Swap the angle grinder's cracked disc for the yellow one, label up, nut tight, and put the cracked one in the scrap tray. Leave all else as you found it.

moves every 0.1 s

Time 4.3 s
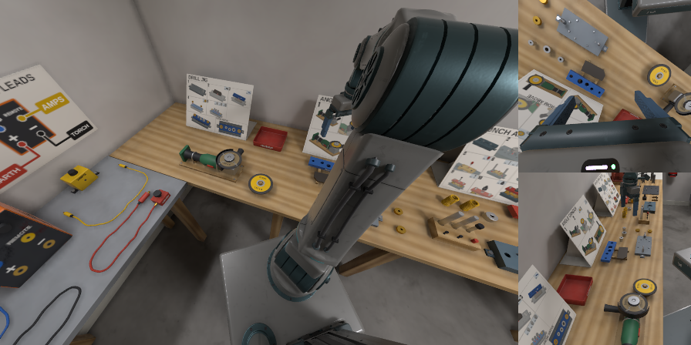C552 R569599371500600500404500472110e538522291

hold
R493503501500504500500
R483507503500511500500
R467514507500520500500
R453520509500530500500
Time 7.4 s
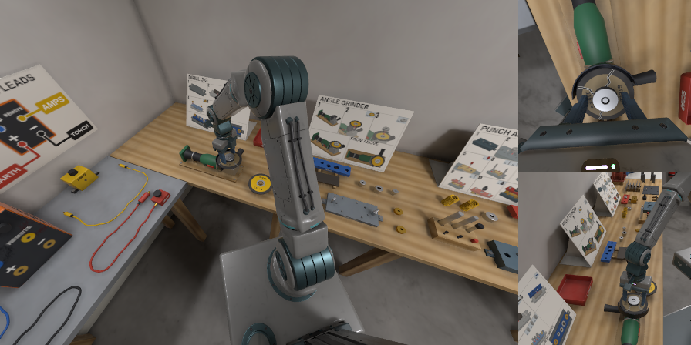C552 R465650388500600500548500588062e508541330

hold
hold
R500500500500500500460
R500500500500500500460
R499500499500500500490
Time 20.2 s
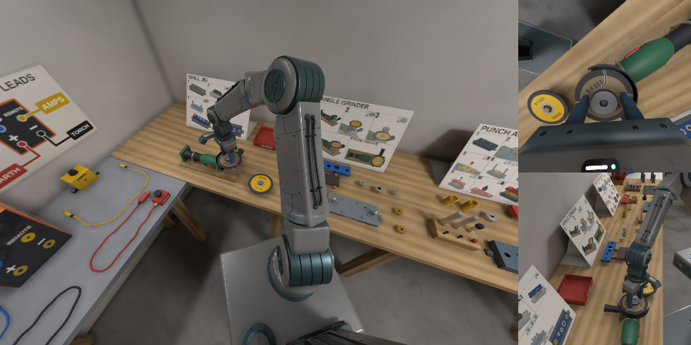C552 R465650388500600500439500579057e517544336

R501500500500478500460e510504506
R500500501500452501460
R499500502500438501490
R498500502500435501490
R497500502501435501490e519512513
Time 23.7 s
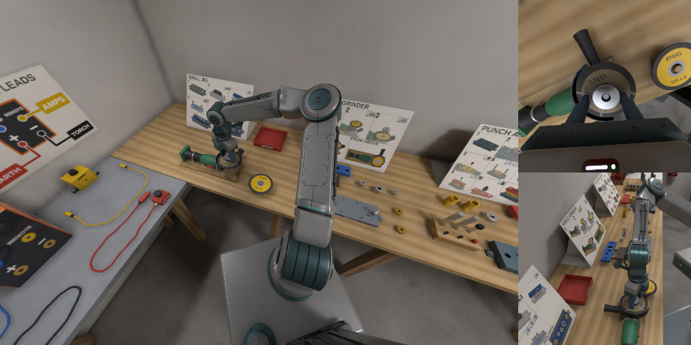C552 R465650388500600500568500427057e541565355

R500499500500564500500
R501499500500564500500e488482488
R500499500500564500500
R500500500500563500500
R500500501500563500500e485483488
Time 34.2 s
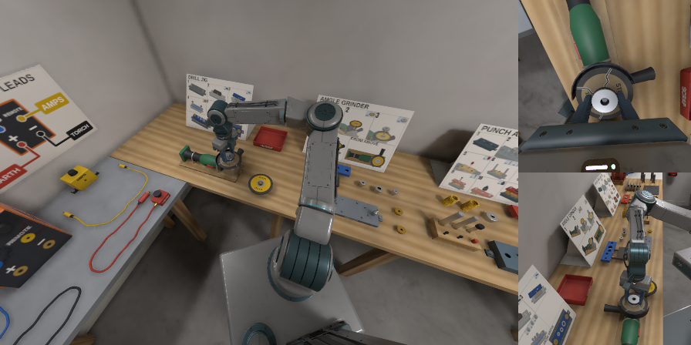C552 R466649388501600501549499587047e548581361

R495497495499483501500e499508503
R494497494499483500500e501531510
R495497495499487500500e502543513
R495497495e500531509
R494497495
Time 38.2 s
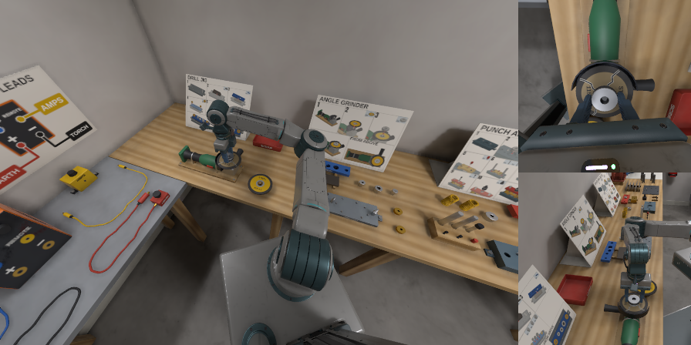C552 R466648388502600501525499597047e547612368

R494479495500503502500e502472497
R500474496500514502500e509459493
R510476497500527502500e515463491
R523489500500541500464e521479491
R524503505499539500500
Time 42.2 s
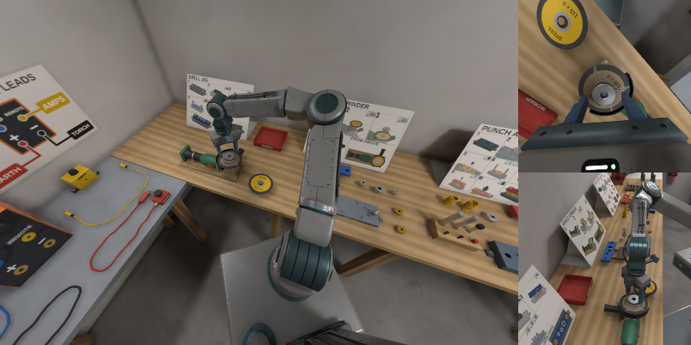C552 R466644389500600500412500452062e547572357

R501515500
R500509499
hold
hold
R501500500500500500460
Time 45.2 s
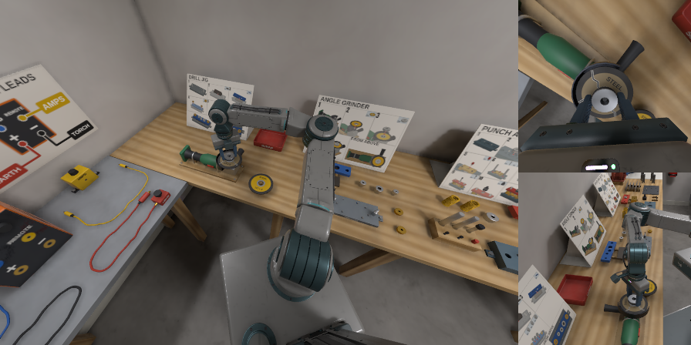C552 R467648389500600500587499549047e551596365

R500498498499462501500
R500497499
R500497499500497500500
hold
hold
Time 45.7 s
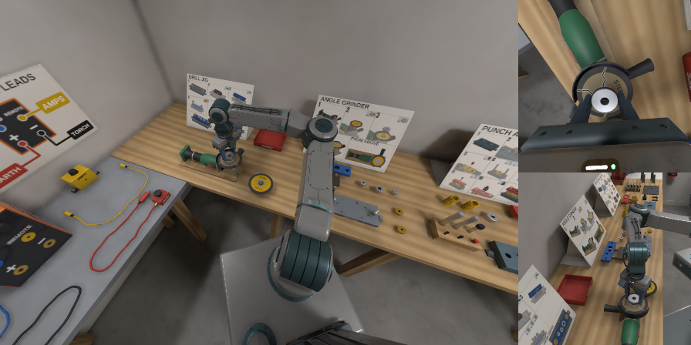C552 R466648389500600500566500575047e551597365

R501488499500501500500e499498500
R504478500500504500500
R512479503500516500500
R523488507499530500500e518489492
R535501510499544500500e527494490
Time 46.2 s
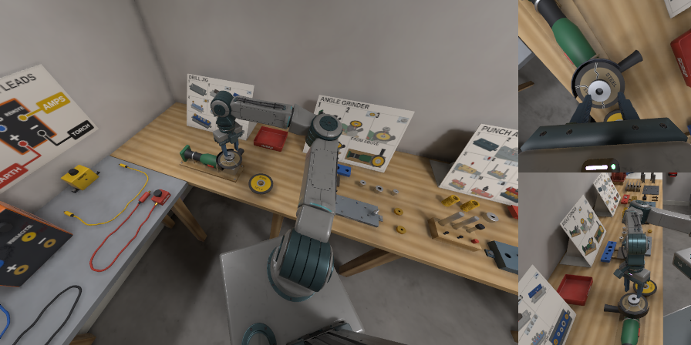C552 R471641390500600500580500559047e554593364

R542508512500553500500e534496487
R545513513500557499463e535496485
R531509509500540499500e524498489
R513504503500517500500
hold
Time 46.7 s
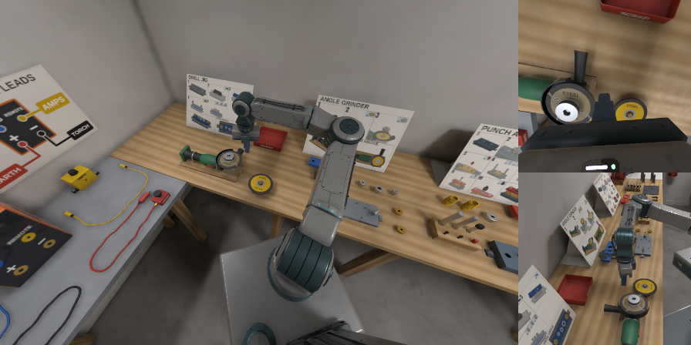C552 R487645394500600500600500492000e567592358

R499500500
hold
R497500499500500500540
R487498496500500500540
R474496492500500500540
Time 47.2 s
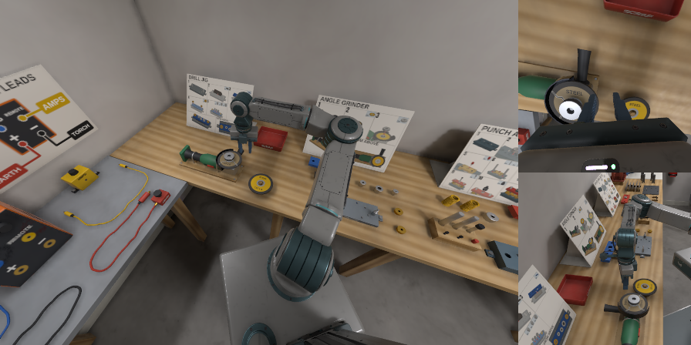C552 R484644393499600500600501492040e565592359

R460493489500500499540e468494511
R454492487500500499534e463495512
R462494489500500500500e469496509
R476496493e481497505
R490498497
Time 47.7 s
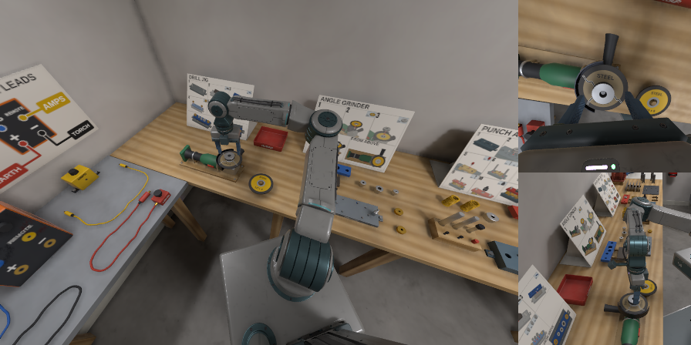C552 R467641389500600500600500492074e551590363

R496499499
hold
hold
hold
R500508500500500500488
R500516501
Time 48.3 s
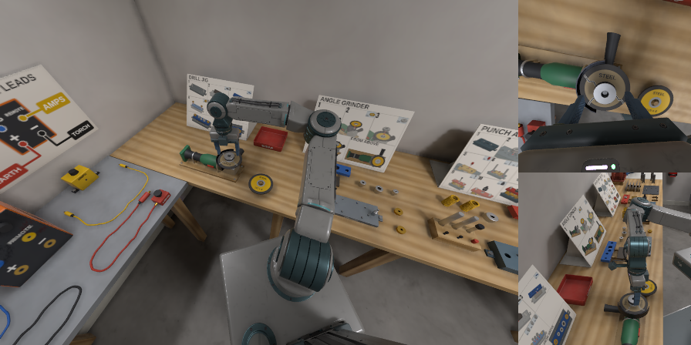C552 R466643389500600500600500491062e550590364

R500519501
R500515500
R500509499
hold
hold
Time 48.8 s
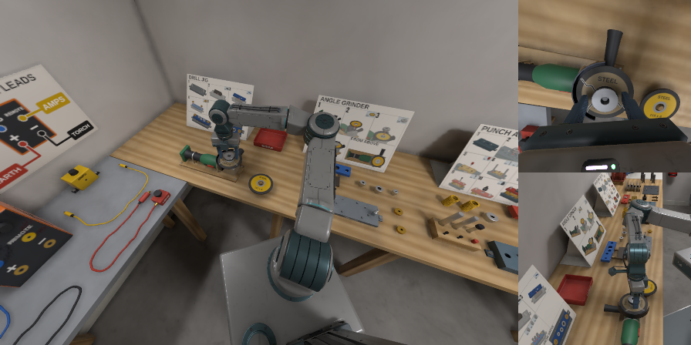C552 R466649389500600500600500491062e550592364

R501500500500500500460
R500500500500500500460
R500500500500500500460
R500500500500500500490
R500500500500500500490
R500500500500500500490
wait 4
R500498500
R500496500e501502500
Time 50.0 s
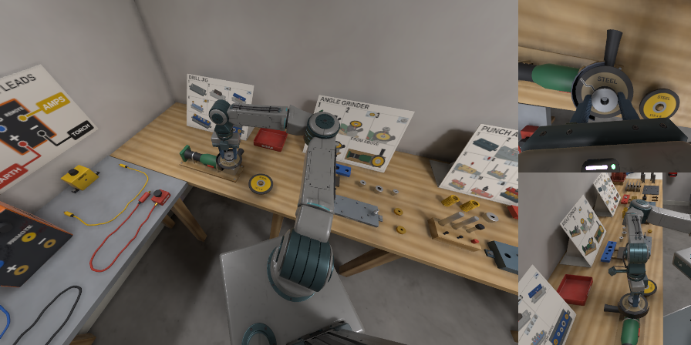C552 R467649389500600500600500491047e551592364

hold
hold
hold
R500500500500524500500
R500504500500548500500e499491498
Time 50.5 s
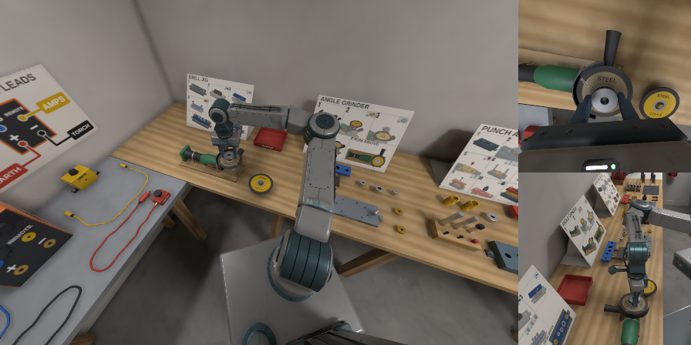C552 R466648389500600500598500481047e550592364

R500502500500561500500e499489497
R500501500499562500500
R500500500499562500500e497485496
R500500500500562499500
R500499500500562499500e496484495
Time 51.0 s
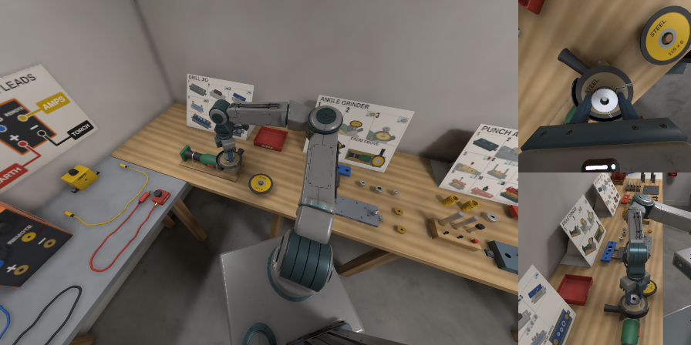C552 R466649389500600500530500404047e550584362

R500499500499554499500
R500499500499514500500e499499500
R500499500500470500500
R500499500500444500500e503517506
R500499500500438500500
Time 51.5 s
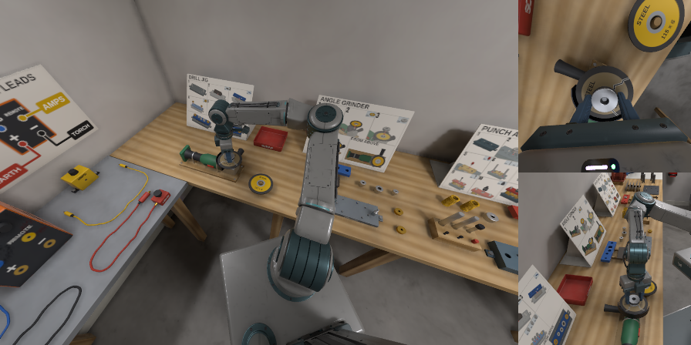C552 R466649389500600500527500404047e550585362

R500499500500438500500e502517505
R500499500500438500500
R500499500500437500500e502516504
R500499500500437500500
R500500500499438500500e500515504
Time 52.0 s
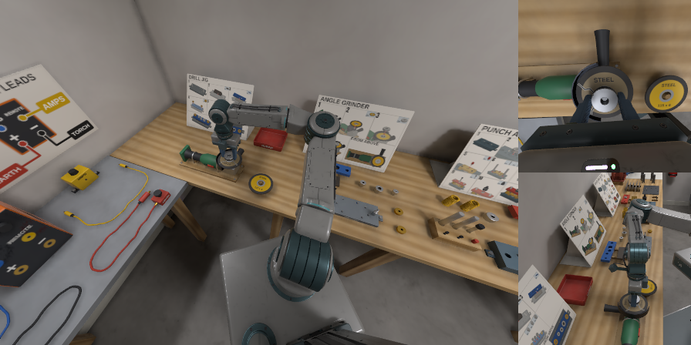C552 R466648389500600500598500480047e550592364

R500500500500438500500
R500500500500438501500e501514503
R500499500500442501500
R500498500500462500500e499508502
R500496500
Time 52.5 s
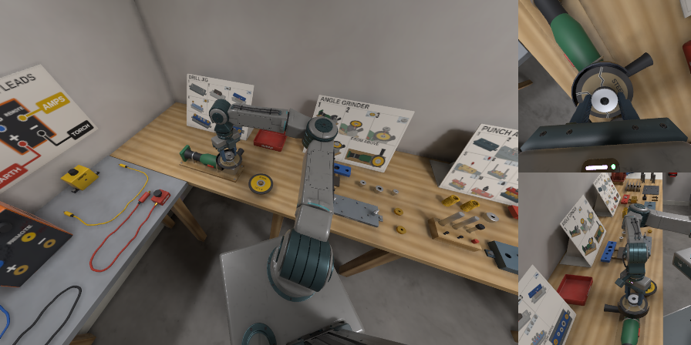C552 R466648389500600500572500569047e550597365

R500497500500497500500
R500498500
hold
hold
R500496500
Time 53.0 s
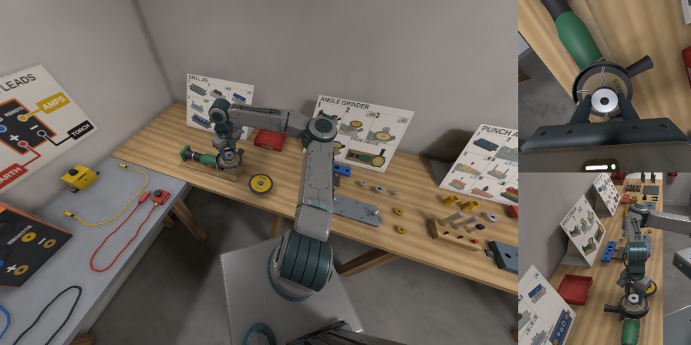C552 R467648389500600500570500571047e550598366

R500493500
R500491499
R500490499
R500484500500501500500
R503479501500504500500
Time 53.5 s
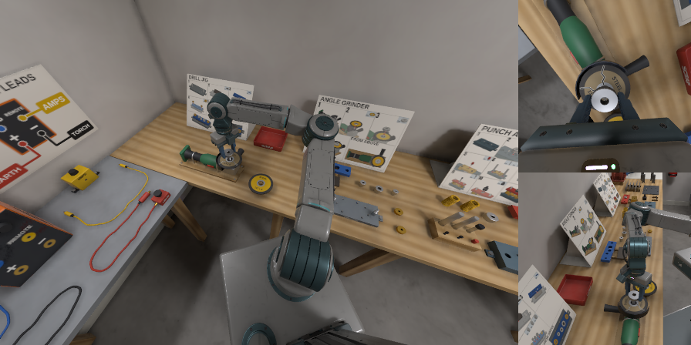C552 R466642389500600500571500571047e550595365

R511484503500514500500e507491496
R522493506500527500500e517495494
R534505510500542500500e528496490
R543511512500553500500e536496486
R547514513500558500500e537499485
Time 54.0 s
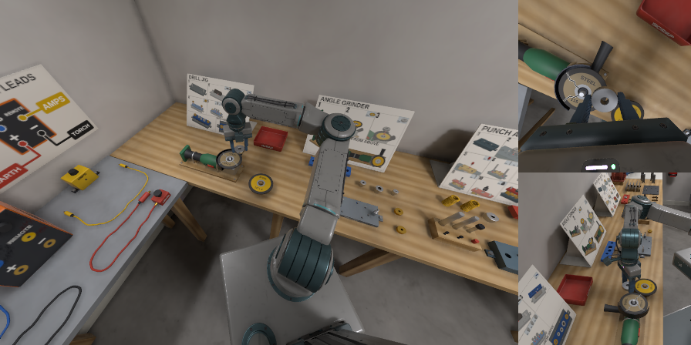C552 R481642393500600500599500513047e560591361

R547517513500558499500e535498484
R545525512500556499500e531501485
R541535511500552499500e528507487
R529549508500537500500e521519493
R515557504500520500500e511526500
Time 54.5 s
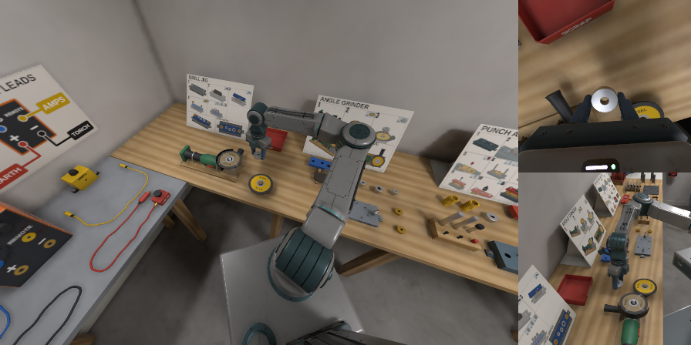C552 R500660398500600500577500436047e575594354

R504553501500507500500e505527503
R501540500500502500500
R500526499
R500514499
R500506499
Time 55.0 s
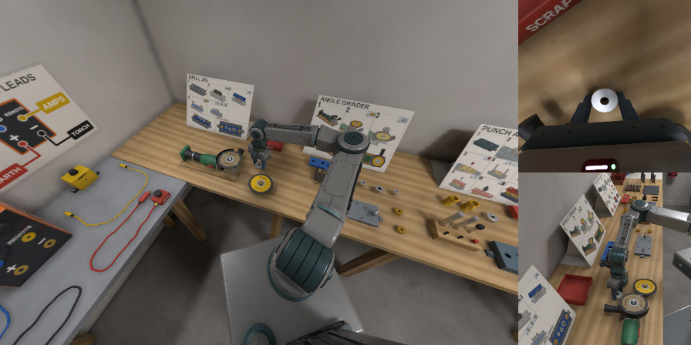C552 R501676398500600500574500433047e576604356

R500501500
hold
hold
R500500500500500500523
hold
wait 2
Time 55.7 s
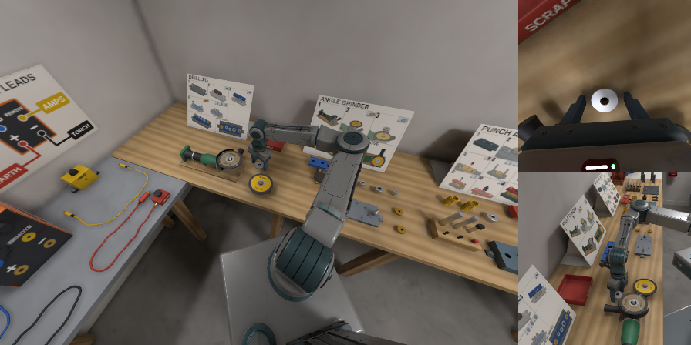C552 R501676398500600500574500433070e576604356

R500493500
R500481500e501492498
R493467497500509500540e496482499
R482456491500523500500e489474501
R469454486500539500500e480468504
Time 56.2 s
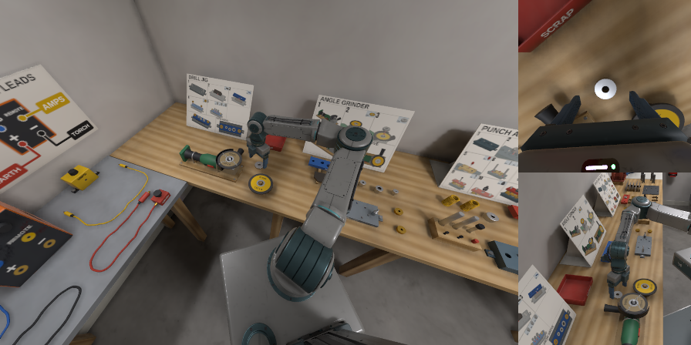C552 R498664397500600500564500423106e575597355

R459461481500551500500e472467506
R456469480499555500500e467467506
R457473480499554500500e467469504
R466478484499544500500e473475502
R477485489500530500500e481483500
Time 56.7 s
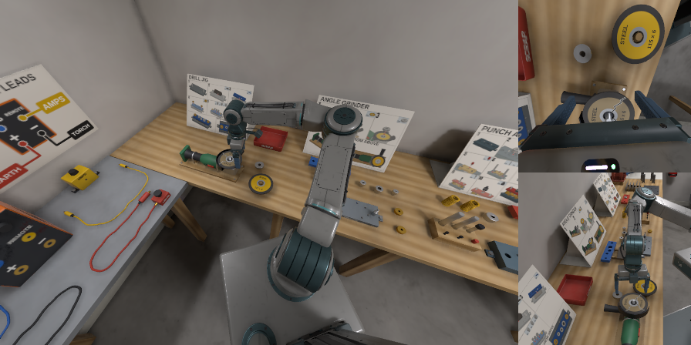C552 R478648388500600500482500402110e560581358

R488492494500517500500e490491500
R495496497500508500500
hold
hold
hold
hold
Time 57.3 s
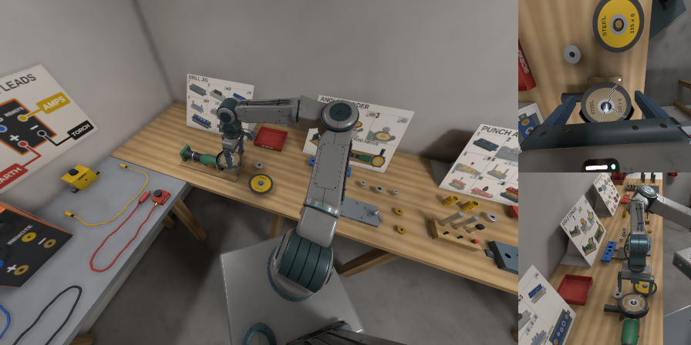C552 R475646386500600500467500406110e557579358

R500506500
R500511499
R500515499
R499515500
R498513501
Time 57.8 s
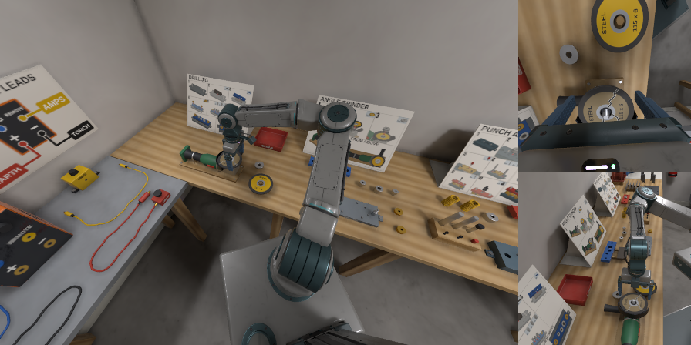C552 R474652386500600500467500406110e557581358

R496510501
R495506502
R494503502
R494500502e496505503
R495500501e497505503
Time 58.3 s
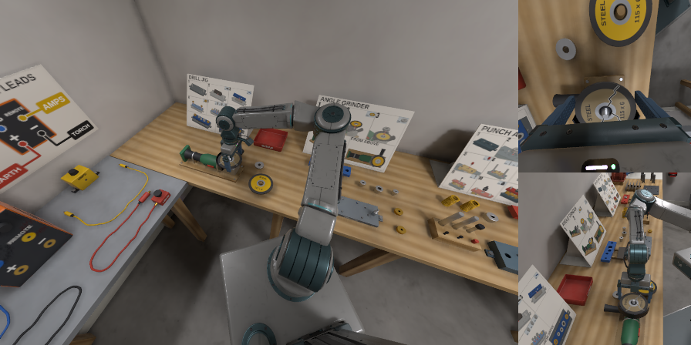C552 R472654387500600500467500406110e554582360

Re498502501
R499500501
hold
hold
R499500500500501501490
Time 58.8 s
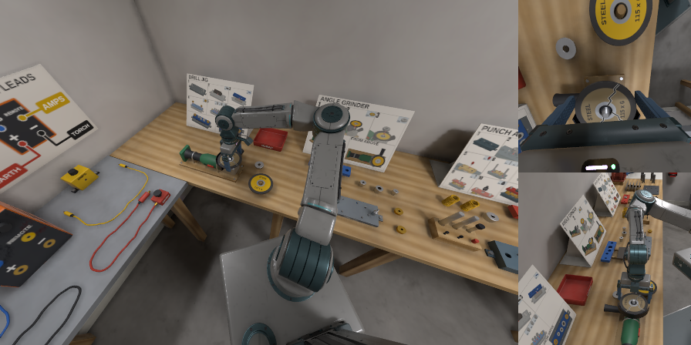C552 R471654387500600500467500406110e554583360

R499500500500501501490
R499500500500500500490
hold
hold
hold
R500492500
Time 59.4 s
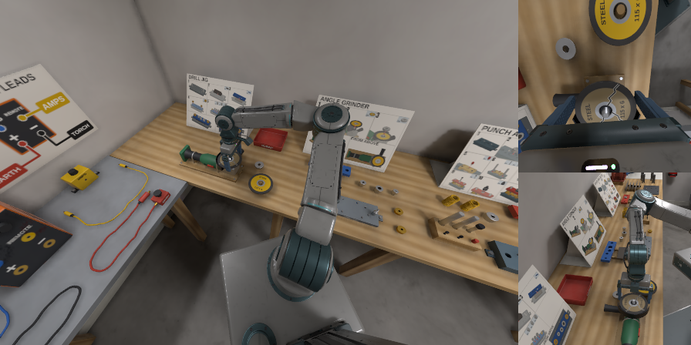C552 R471654387501600500467500406109e553583360

R502484500
R505473503500503501500
R509469510500507500500e505487493
R519477524500516500500e508492494
R529491538500524500500e511499496
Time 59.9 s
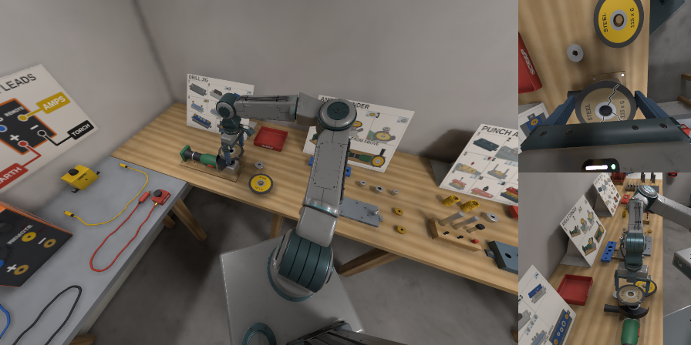C552 R475643391500600500457500410109e556578358

R538501547500531500500e512503497
R541503551500533500500e509505499
R542503552500534500500e506506500
R542503552500535500500e501507503
R542503552501535499500e497509505
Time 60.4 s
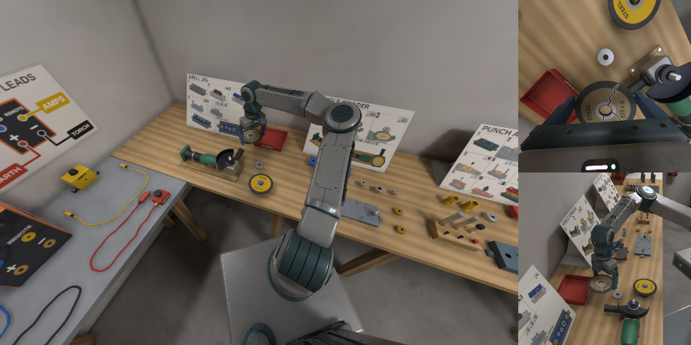C552 R496643416499600499414499448109e560580357

R541505552501535499500e492511508
R539512550501537499500e489516510
R536522546501540499500e487521512
R527534534501539499500e489525512
R517541522501535500500
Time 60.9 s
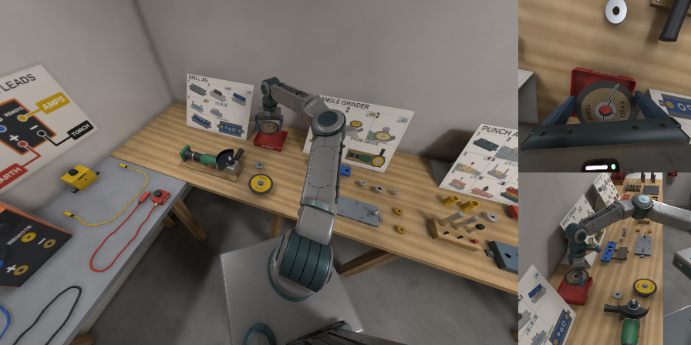C552 R514652440500600499401500512109e554590362

R507535510501525500500
R502523503501514500500
R499511500500506500500
hold
hold
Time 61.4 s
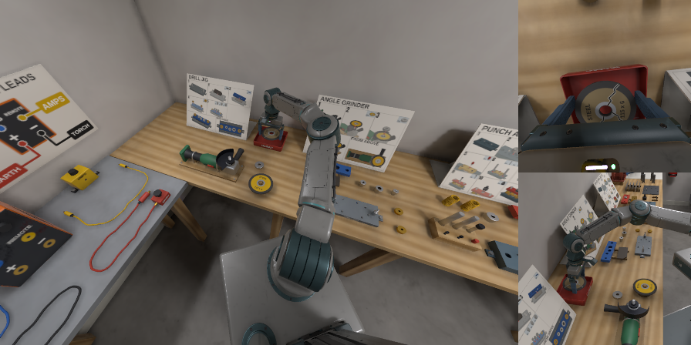C552 R516663443500600500407500537109e554595364

hold
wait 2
R500510503501497499500
R501519505501495499500
R501525504
R501523502
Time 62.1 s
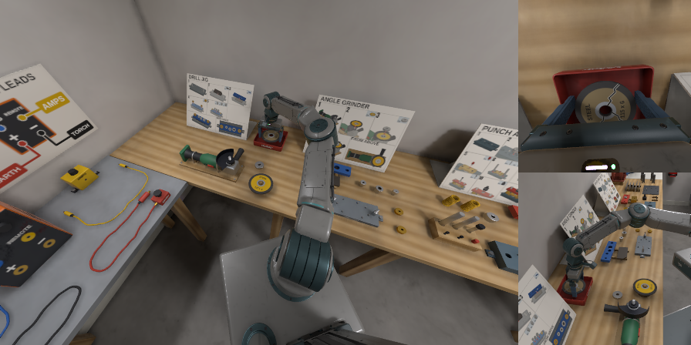C552 R517669444501600500405501533109e553598365

R500518500
R499512500e502510501
R500505500e502507501
Re501503501
hold
